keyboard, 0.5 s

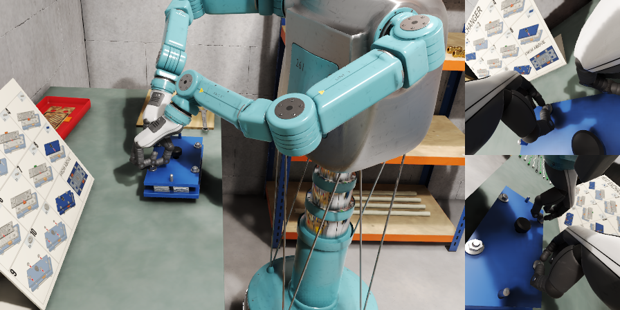R -168 577 1076, 0 100 0, -38 0 -93, 2, tips 18 33 106, 18 57 108, 7 44 74. L -164 577 949, 0 100 1, 87 0 50, 2, tips 18 -34 106, 18 -57 108, 6 -44 74. Base. Camera 635, 2 49 87, 100 -5 0

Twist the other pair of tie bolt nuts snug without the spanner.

R> d1 w2 e26 x2 thumb 2 14 -9 index 4 -13 -10 middle 0 0 -4 L> a2 w1 e31 x2 thumb 2 -11 -8 index 3 11 -8 middle 0 0 -4
